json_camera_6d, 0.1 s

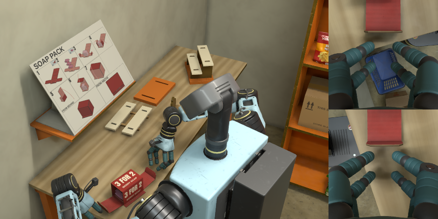R -26 228 1651, -26 91 33, -72 -41 56, 25, tips 19 -21 131, 19 21 131, -19 21 131, -19 -21 131. L -262 373 1461, 28 57 77, 71 42 -56, 26, tips 19 21 131, 19 -21 131, -19 -20 131, -19 21 131. Base. Camera 2021, -1 -80 -60
{"right": {"position": [-0.026, 0.228, 1.651], "rotation": [-0.646, 0.086, -0.758, -0.716, -0.412, 0.563], "gripper": 0.025, "thumb": [0.019, -0.021, 0.131], "index": [0.019, 0.021, 0.131], "middle": [-0.019, 0.021, 0.131], "ring": [-0.019, -0.021, 0.131]}, "left": {"position": [-0.262, 0.373, 1.461], "rotation": [0.644, -0.707, 0.292, 0.713, 0.417, -0.564], "gripper": 0.026, "thumb": [0.019, 0.021, 0.131], "index": [0.019, -0.021, 0.131], "middle": [-0.019, -0.020, 0.131], "ring": [-0.019, 0.021, 0.131]}, "base": [0.000, 0.000, 0.000]}

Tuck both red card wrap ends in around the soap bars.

{"right": {"position": [-0.027, 0.245, 1.665], "rotation": [-0.696, 0.358, -0.623, -0.716, -0.418, 0.560], "gripper": 0.026, "thumb": [0.019, -0.021, 0.131], "index": [0.019, 0.020, 0.131], "middle": [-0.019, 0.021, 0.132], "ring": [-0.019, -0.021, 0.131]}, "left": {"position": [-0.262, 0.391, 1.475], "rotation": [0.697, -0.500, 0.513, 0.714, 0.418, -0.563], "gripper": 0.026, "thumb": [0.019, 0.021, 0.131], "index": [0.019, -0.021, 0.131], "middle": [-0.019, -0.021, 0.131], "ring": [-0.019, 0.021, 0.131]}, "base": [0.000, 0.000, 0.000]}
